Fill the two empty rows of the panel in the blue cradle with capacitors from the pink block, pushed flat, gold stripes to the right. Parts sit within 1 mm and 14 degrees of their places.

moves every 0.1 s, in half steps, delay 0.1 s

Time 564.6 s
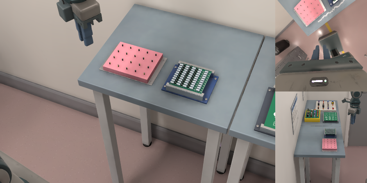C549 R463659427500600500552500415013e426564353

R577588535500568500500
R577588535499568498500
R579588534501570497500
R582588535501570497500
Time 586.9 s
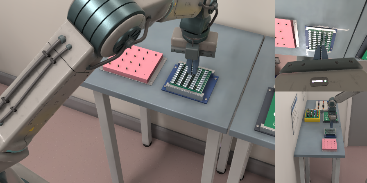C549 R526697436501600501597500475003e482598371

R515520488500520500500
R505522496
R500520500500502500500
R500514500
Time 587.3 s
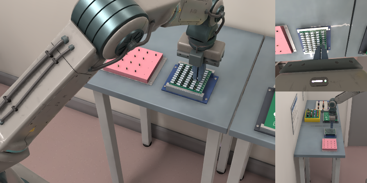C549 R530701433501600501591500458003e484599371

R500508500
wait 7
R497502499
hold
hold
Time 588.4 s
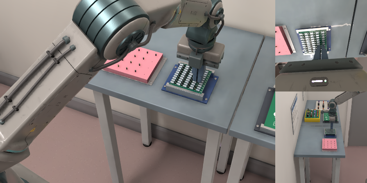C549 R530702433501600501591500457003e484600372

hold
hold
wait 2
R500504500
R500508500
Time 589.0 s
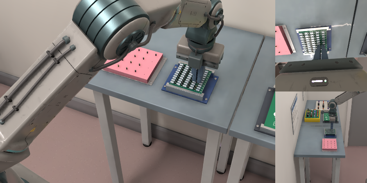C549 R530702433501600501591500458003e484600372

R500512500
R500510500
R500506500
hold
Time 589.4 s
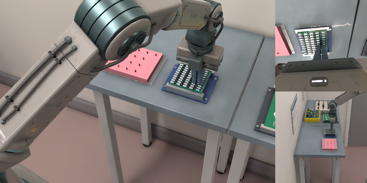C549 R530704433501600501591500458003e484601372

hold
R500500500500500500510
hold
hold
hold
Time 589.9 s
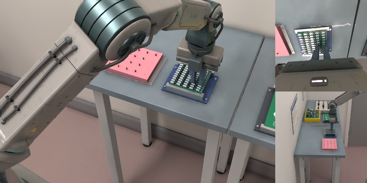C549 R530704433501600501591500458013e485601372

hold
R500492500
R500484500500502500500
R497476503500510500500
R492474507500524500500
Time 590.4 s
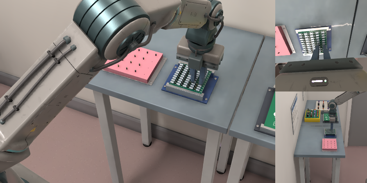C549 R530702433501600501590500457013e484600372

R485480516500546500500
R479488523499566498500
R475494529500584500500e473490531
R469496531500594500500e472490534
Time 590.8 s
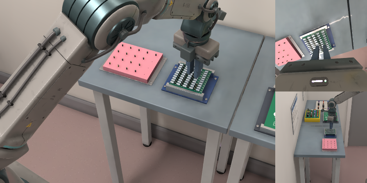C549 R527699436501600501570499428013e480598375

R469498531500600500500e467492538
R468498534500602500500e462492542
R468500534500602500500e462496542
R470498533500602500500e464496539
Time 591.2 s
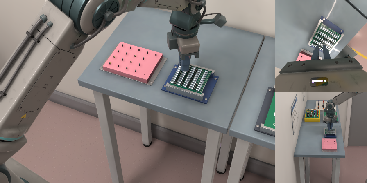C549 R520698443501600501508500400013e474596382

R468500534500602500500e464500539
R468500534500602500500e463500538
R467502532500602500500e463502538
R469500531500602500500e462502536
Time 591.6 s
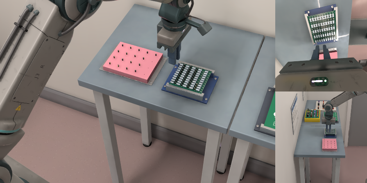C549 R515699449501600500449501414013e466596390

R468500534500602500500e462504536
R468502534500602500500
R468502534500602500500
R469504531502600499500
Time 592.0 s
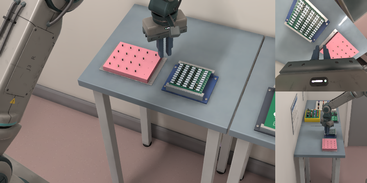C549 R508699456500600500403500476013e459596398

R473506530502588499500
R477512524500574500500
R485524516500552500500
R488534509500534500500
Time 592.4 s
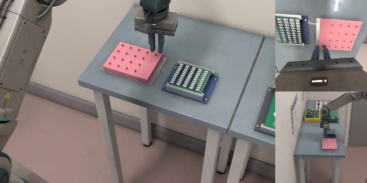C549 R502701462500600501406500533013e452598404

R495534504500516500500
R500526500
R500514500
hold
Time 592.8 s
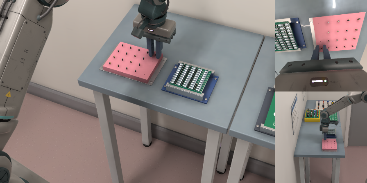C549 R501706463500600501410500543013e451602407

hold
hold
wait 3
R500500500500500500487
hold
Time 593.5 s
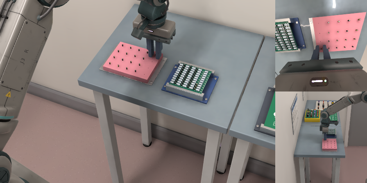C549 R501707463500600501409500543010e451602407

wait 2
R500494500
R500484500
R500474500
R500470500
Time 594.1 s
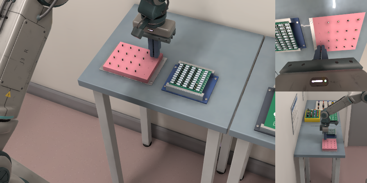C549 R501706463500600501409500543003e451601407

R502470499500494500500
R507468495500484500500
R513472489500466500500
R519480482500444500500e526486473
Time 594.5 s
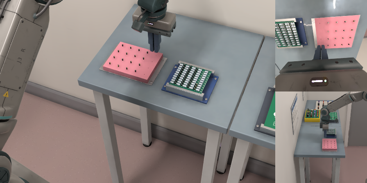C549 R502700462500600501408500538003e450598405

R525490476501424502500
R530494472501410502500
R531496469500402500500
R531498469500400500500
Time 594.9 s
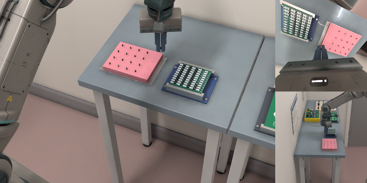C549 R506697458500600501400500491003e456596399

R533500468500398500500
R535500468501398502500
R533500468500398500500
R534498470500398500500
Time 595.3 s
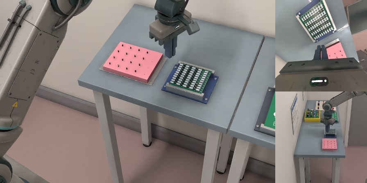C549 R513696452500600501429500429003e464595393

R532500471502398499500
R533500468500398500500e542504458
R532500466500398500500
R533500468500398500500
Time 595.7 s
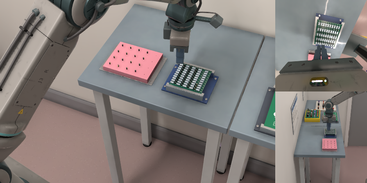C549 R519696446500600501492501400003e471596385

R534502470500400500500
R534502470500400500500
R532502471500406500500
R526504473500416500500
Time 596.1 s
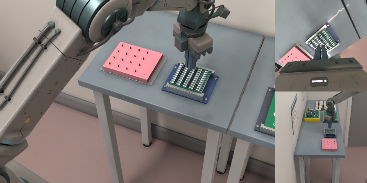C549 R526696439501600500558500419003e478597378

R518508480500436500500
R512514487500458500500
R506520493499476498500
R503524497
